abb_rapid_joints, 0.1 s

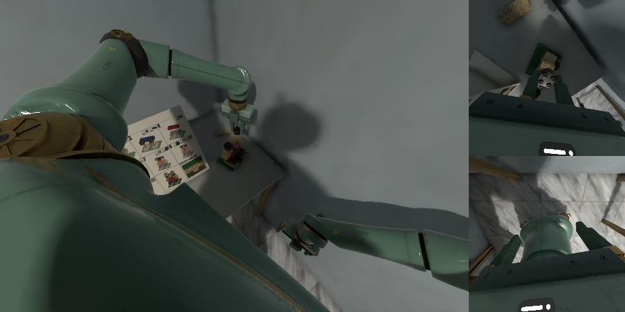R joints 78 8 -136 93 -133 53 -90, 322 -70 709, 0 0 -100, 0 -100 0, 110. L joints 95 56 -110 95 112 -83 81, 479 339 923, 0 0 -100, 31 -95 0, 30. Torso joints 363. Base. Head 40 54. Camera 113 47 1390, 44 37 -81, 64 -77 0
T_ROB_R: MoveAbsJ [78.0,8.4,-136.0,93.4,-132.6,53.4,-89.8], vmax, fine, tool0;
T_ROB_R: g_MoveTo 110.0;
T_ROB_L: MoveAbsJ [95.4,56.4,-110.1,95.2,111.7,-83.0,81.4], vmax, fine, tool0;
T_ROB_L: g_MoveTo 30.3;
Set_torso [363.5];
Set_base [0.0,0.0,0.0];
Set_head [40.1,54.5];

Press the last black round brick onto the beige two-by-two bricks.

T_ROB_L: MoveAbsJ [94.0,55.9,-110.1,94.7,110.5,-81.6,81.1], vmax, fine, tool0;
T_ROB_L: g_MoveTo 20.6;
Set_base [0.2,0.1,0.0];
Set_head [40.0,54.5];
